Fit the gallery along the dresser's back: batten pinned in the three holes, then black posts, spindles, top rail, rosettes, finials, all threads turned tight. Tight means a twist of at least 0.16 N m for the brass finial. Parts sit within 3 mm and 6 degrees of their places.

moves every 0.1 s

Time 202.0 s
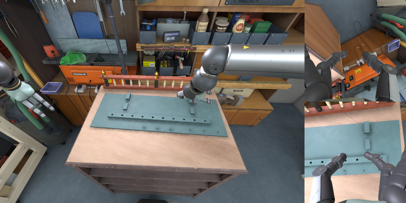C548 R547618360505587549600499491040t500470645i523602629m500528647r477603629e606533300 L350624357483596521414475544033t500526645i523397629m500475647r477397629e361547271 E503548

R527502463495499500500 L467504465502465494500
R524501467495499501500e523493479 L472503470501470495500
R518502475496499501500e516490483 L480502478501478497500
R513501482e509494489 L486502485501484498500
R507500490 L493500492500491499500
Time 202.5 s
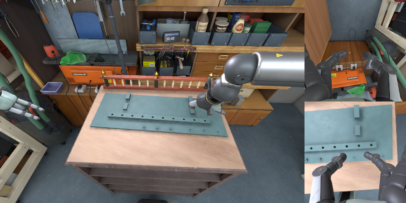C548 R556619346503590543600500493040t500470645i523602629m500528647r477603629e618531290 L337626345482597516402482501033t500526645i523397629m500475647r477397629e357550263 E503548

R503500496499500500500 L498499496
hold
hold
hold
hold
R501499498
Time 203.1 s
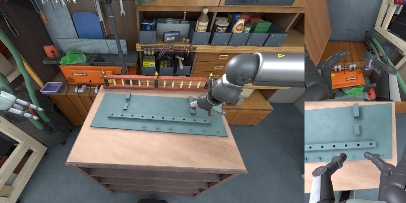C548 R557619346503590543600500493040t500470645i523602629m500528647r477603629e618531289 L337626345482597515402482500033t500526645i523397629m500475647r477397629e358550263 E503548

R502499498 L502498500
L503497500
hold
hold
hold
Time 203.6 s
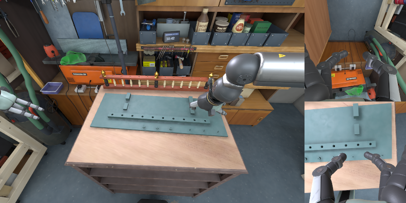C548 R557619346503590543600500493040t500470645i523602629m500528647r477603629e618531289 L338626345482597515402482501033t500526645i523397629m500475647r477397629e358550263 E503548

R501497498 L501497498
R501490499e499492501 L501490498e501490502
R501482499e499484501 L501481499e501482502
R502477499e499480501 L501477499e501479503
R502478498e499480501 L501478498e501479503
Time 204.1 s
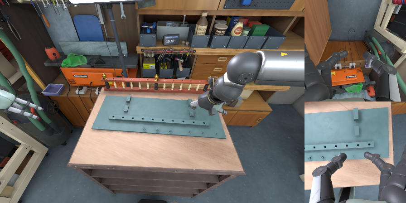C548 R557618346503590543600500493040t500470645i523602629m500528647r477603629e619531289 L338625345482597515402482501033t500526645i523397629m500475647r477397629e358550263 E503548

R501484498e499482502 L501482498e501480503
R501491499 L501490499
hold
R501500499
hold
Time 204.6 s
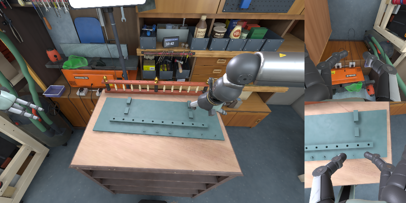C548 R557619346503590542600500493040t500470645i523602629m500528647r477603629e619531289 L337626345482597515402482501033t500526645i523397629m500475647r477397629e358549263 E503548

R501499498
hold
B499502496
B497507488
B494514477
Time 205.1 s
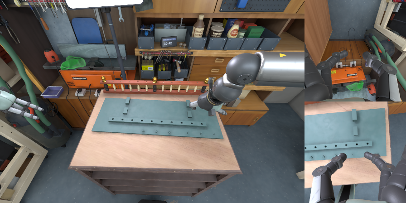C548 R557619346503590542600500493040t500470645i523602629m500528647r477603629e618530290 L337625345482597515402482501033t500526645i523397629m500475647r477397629e357549261 E503548

B492520467
B490525457
B487531448
L500499499 B486535442
B485539435
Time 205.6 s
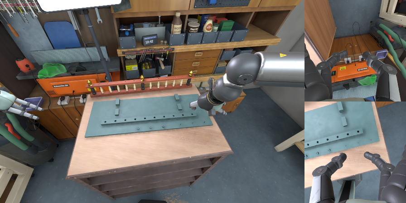C548 R557619346503590543600500493040t500470645i523602629m500528647r477603629e618530289 L337625345482597515402482501033t500526645i523397629m500475647r477397629e357549263 E503548

B484542429
B483545424
B483547422
B483548420
B482548420
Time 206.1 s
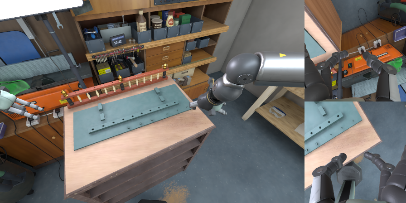C548 R557619346503590543600500493040t500470645i523602629m500528647r477603629e619531294 L337625345482597515402482501033t500526645i523397629m500475647r477397629e359549260 E503548

B482547422
B483545425
B485543428
B485539434
B486535441
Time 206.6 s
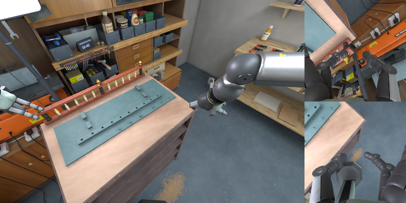C548 R557619346503590543600500493040t500470645i523602629m500528647r477603629e619531293 L338626345482597515402482501033t500526645i523397629m500475647r477397629e359549261 E503548

B488530449
B490525458
B492520466
B494513477
B497507487
